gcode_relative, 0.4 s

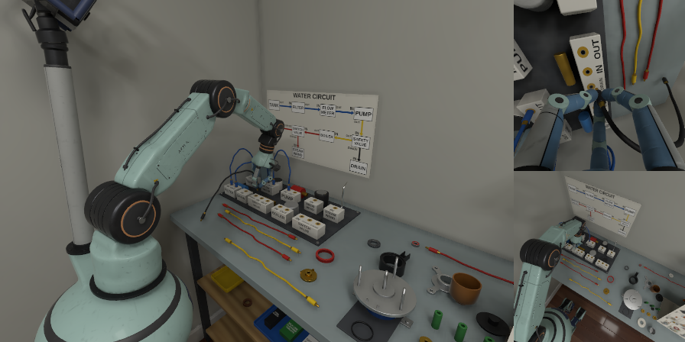R 536 177 111, -22 17 -96, -74 61 28, 7, tips 0 -11 145, 11 6 145, -9 5 146. Base. Camera -154 -593 590, 62 69 -38, 73 -68 -5

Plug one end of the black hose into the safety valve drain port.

G91 G1 X5.8 Y16.3 Z-9.7 A0.0 B0.0 C0.0 S10.0
